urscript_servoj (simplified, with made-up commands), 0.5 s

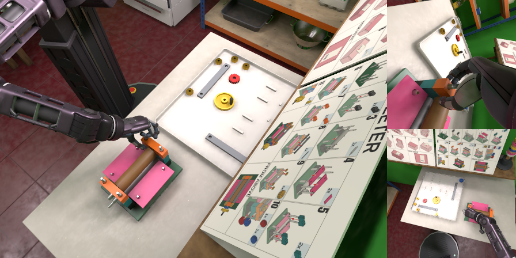R joints 90 118 -116 112 121 -34 -97, 283 -440 113, 35 -21 -91, 55 84 2, 33, tips 13 16 105, 20 62 105, 6 62 105, -8 34 53, -18 33 47. Torso joints 674. Base. Camera 489 -757 802, -10 47 -88, 99 13 -4
servoj([1.5685, 2.0635, -2.0308, 1.9606, 2.1191, -0.5938, -1.6983])
rq_move(149)
set_thumb([0.013, 0.016, 0.105])
set_index([0.020, 0.062, 0.105])
set_middle([0.006, 0.062, 0.105])
set_ring([-0.008, 0.034, 0.053])
set_little([-0.018, 0.033, 0.047])
set_torso([0.674])
set_base([0.000, 0.000, 0.0000])

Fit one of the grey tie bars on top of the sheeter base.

servoj([1.4986, 2.0161, -1.8457, 1.9720, 2.0914, -0.6896, -1.5295])
rq_move(148)
set_index([0.020, 0.063, 0.105])
set_ring([-0.008, 0.034, 0.055])
set_little([-0.018, 0.033, 0.050])
